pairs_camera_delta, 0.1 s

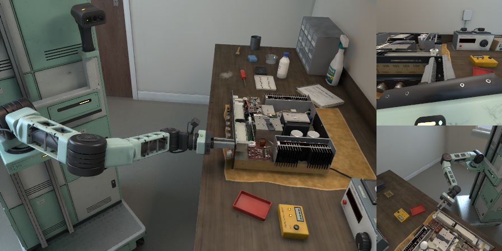R 154 66 1095, 100 7 -6, -8 36 -93, 16. Camera 1603, 2 -82 -57

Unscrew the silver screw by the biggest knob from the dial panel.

position x=+1 y=+0 z=+0 rotation rx=+30.8 ry=+1.9 rz=-1.8
